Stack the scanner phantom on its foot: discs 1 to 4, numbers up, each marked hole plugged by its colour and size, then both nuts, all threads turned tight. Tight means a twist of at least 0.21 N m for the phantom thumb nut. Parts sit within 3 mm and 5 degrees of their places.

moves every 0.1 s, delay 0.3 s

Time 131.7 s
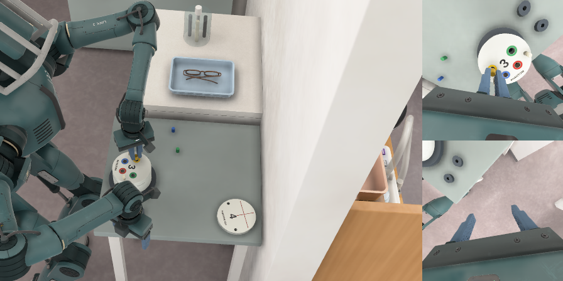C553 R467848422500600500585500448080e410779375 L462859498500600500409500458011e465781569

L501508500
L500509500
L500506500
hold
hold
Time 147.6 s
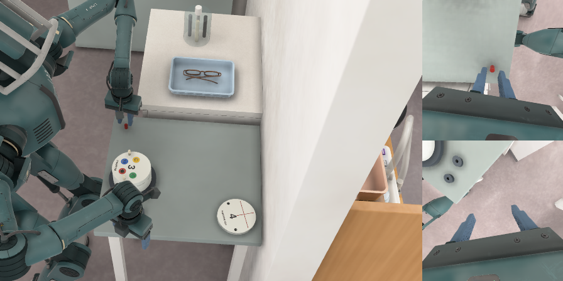C553 R467848422500600500585500448080e410779375 L449875543500600500403500522025e444794613

hold
L500504500
L500508500
L499509500
L500508501500500500483
L500505501
L500502500
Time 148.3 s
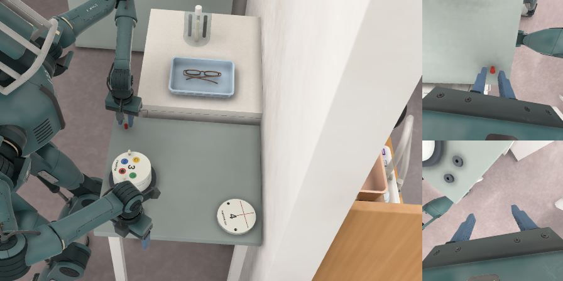C553 R467848422500600500585500448080e410779375 L449877543500600500403500522025e444795613

hold
hold
hold
L500499500500499500497
L500490499
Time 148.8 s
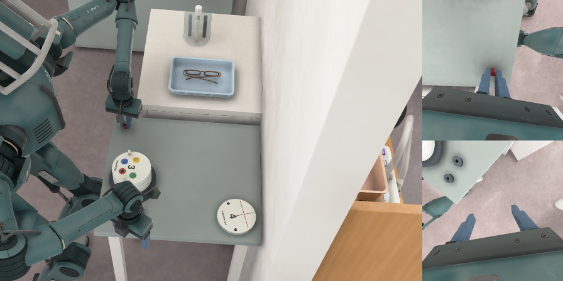C553 R467848422500600500585500448080e410779375 L449879543500600500403500522011e445796612

L500479494500499500500
L502470479500498500500
L504466462500497500500e528478467
L505469449500497500500e536476452
L504474444500497500500e534479445
L504477442500497500500
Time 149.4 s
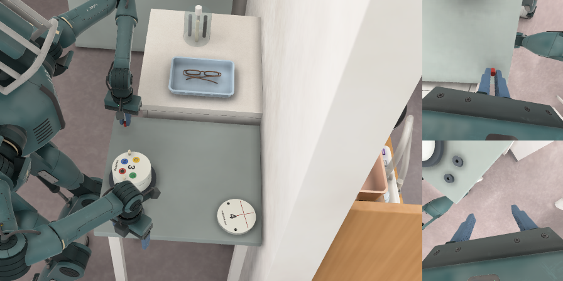C553 R467848422500600500585500448080e410779375 L449871539500600500402500520011e447793610

L505477441499497500500
L505477441499497500500
L505480444499497500500
L504492452500497500500e508494453
L503505463500497500500
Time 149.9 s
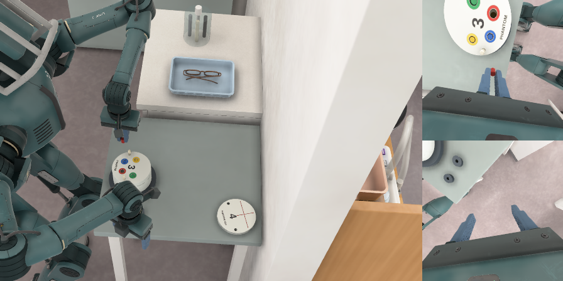C553 R467848422500600500585500448080e410779375 L451857510500600500401500515011e463782581

L502515478
L502519492499499500500
L501515499
L500508500
L500504500
